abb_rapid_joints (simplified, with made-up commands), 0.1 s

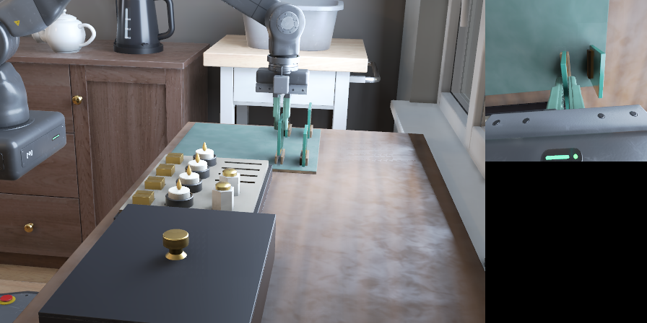R joints -15 58 62 0 60 -75, 685 99 93, 0 0 -100, 100 -1 0, 7. Torso joints 435. Base. Camera 800 -1253 464, -14 94 -32, 99 15 1
MoveAbsJ [-15.0,58.1,61.5,-0.2,60.3,-74.5], v10, fine, tool0;
g_MoveTo 6.8;
Set_torso [434.9];
Set_base [0.0,0.0,0.0];

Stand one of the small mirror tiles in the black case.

MoveAbsJ [-13.6,55.5,62.8,-0.3,61.4,-69.9], v200, fine, tool0;
g_MoveTo 6.5;
